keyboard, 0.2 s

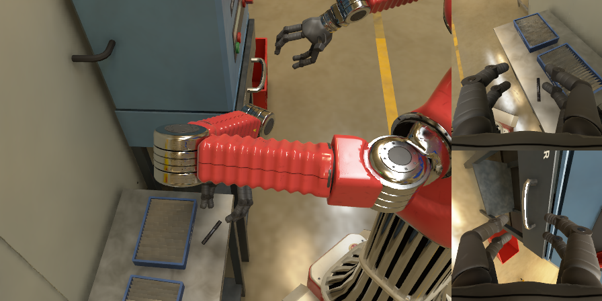R 110 846 1029, -70 71 9, -70 -71 8, 58, tips 18 -37 146, 18 37 147, -18 37 147, -18 -37 147. L -97 927 553, -43 61 -67, -82 5 57, 59, tips 18 37 147, 18 -38 147, -18 -38 147, -18 37 147. Camera 1817, -7 78 62, 100 9 0

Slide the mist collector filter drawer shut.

R> d3 r3
